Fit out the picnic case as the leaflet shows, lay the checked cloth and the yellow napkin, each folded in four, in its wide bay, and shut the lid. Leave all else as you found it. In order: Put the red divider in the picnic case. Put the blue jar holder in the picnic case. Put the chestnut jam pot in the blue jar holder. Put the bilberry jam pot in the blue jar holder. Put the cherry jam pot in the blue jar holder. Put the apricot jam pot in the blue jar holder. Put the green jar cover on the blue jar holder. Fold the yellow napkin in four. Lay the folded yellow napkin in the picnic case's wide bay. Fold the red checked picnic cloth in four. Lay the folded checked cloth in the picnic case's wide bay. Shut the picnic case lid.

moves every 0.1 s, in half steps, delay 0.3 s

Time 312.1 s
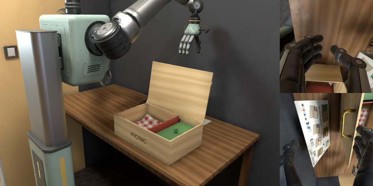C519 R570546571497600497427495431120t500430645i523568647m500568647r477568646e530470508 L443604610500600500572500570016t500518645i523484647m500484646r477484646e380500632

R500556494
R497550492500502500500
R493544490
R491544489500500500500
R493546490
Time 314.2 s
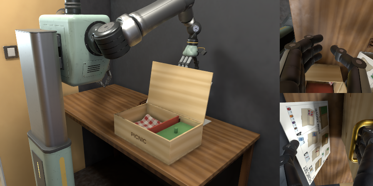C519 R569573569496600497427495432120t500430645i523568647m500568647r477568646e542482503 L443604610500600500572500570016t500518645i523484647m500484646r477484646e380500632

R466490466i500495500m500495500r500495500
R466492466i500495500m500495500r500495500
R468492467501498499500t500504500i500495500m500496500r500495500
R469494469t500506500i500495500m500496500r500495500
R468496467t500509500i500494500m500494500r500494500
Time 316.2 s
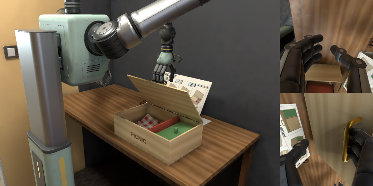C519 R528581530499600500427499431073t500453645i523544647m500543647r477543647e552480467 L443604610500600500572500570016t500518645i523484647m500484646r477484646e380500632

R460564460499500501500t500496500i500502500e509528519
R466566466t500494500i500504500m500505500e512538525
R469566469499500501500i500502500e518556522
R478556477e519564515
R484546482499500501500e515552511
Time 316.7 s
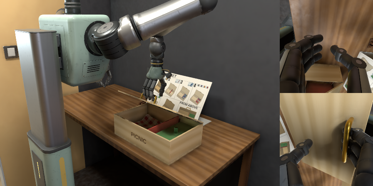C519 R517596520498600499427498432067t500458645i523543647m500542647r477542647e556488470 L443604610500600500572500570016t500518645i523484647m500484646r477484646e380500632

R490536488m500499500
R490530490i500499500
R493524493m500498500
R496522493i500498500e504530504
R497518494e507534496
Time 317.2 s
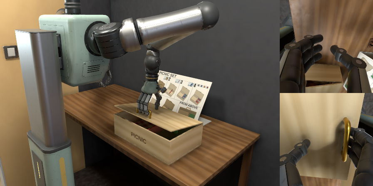C519 R512610516497600498427497432071t500456645i523545647m500544646r477543647e559501474 L443604610500600500572500570016t500518645i523484647m500484646r477484646e380501632

R498512496500498500500i500497500m500498500e504526498
R498506496e503516497
R499504499
R499504499i500497500m500497500
Ri500497500
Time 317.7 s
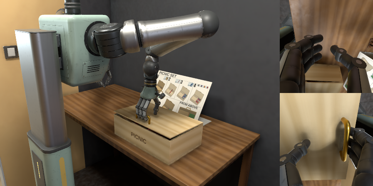C519 R511615515498600498427497431070t500456645i523544647m500544646r477543647e560507474 L443604610500600500572500570016t500518645i523484647m500484646r477484646e380500632

R500500497i500496500
R500500497
R499502499
hold
R499502499i500496500
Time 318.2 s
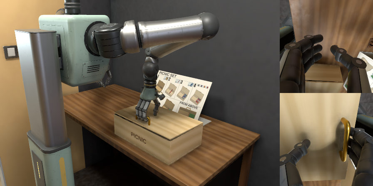C519 R511616515498600498427497431070t500456645i523544647m500543647r477543647e560508474 L443604610500600500572500570016t500518645i523484647m500484646r477484646e380501632

hold
R501500499
R501500499
R499502499
hold
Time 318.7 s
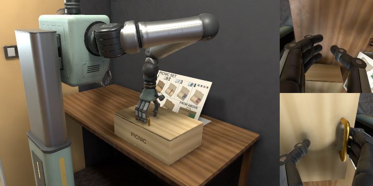C519 R510617514498600498427497431069t500456645i523543647m500543647r477543647e560509474 L443604610500600500572500570016t500518645i523484647m500484646r477484646e380501632

Ri500496500
hold
hold
R490500490
R481496482499500501500
R482478484495500506500i500499500m500500501
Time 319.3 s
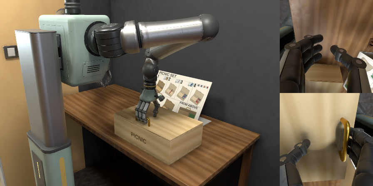C519 R510617514498600498427497431069t500456645i523543647m500543647r477543647e560509474 L443604610500600500572500570016t500518645i523484647m500484646r477484646e380501632

R493456493492502509500i500502500m500501500
R504440501488502513500i500503500
R517430505485500516500
R547432500m500501500e494454451
R572442490501500499500e495462427
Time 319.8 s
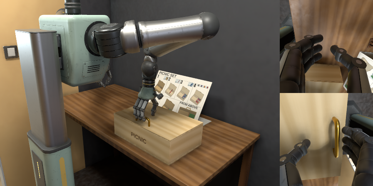C519 R508611512493600493427490432068t500456645i523541647m500542647r477543647e560505472 L443604610500600500572500570016t500518645i523484647m500484646r477484646e380501632

R591450481507500493500e493476411
R601452477508500491500e490484406
R595454477508500491500
R583460482507500493500
R567468486505500494500
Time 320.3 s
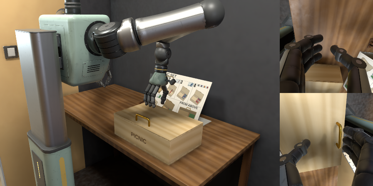C519 R526595511491599492428488432069t500456645i523542647m500543647r477543647e558496451 L443604610500600500572500570016t500518645i523484647m500484646r477484646e380500632

R551474490503500494500e491490472
R527486495501500496500e494486489
hold
R499498499
hold
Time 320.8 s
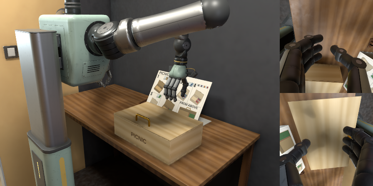C519 R545586507496600497427495432069t500456645i523542647m500543647r477543647e555495439 L443604610500600500572500570016t500518645i523484647m500484646r477484646e380501632

hold
hold
R497500500
hold
R497498500
hold
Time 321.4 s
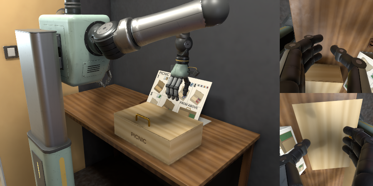C519 R546586507497600497427496432069t500456645i523542647m500543647r477543647e555494439 L443604610500600500572500570016t500518645i523484647m500484646r477484646e380500632

hold
hold
hold
hold
hold
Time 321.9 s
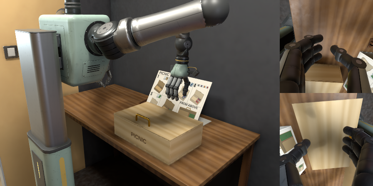C519 R545586507497600497427496432069t500456645i523542647m500543647r477543647e555494439 L443604610500600500572500570016t500518645i523484647m500484646r477484646e380500632

hold
hold
hold
hold
hold
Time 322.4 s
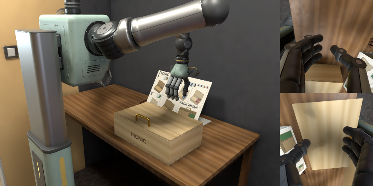C519 R545586507497600497427496432069t500456645i523542647m500543647r477543647e555494439 L443604610500600500572500570016t500518645i523484647m500484646r477484646e380500632

done
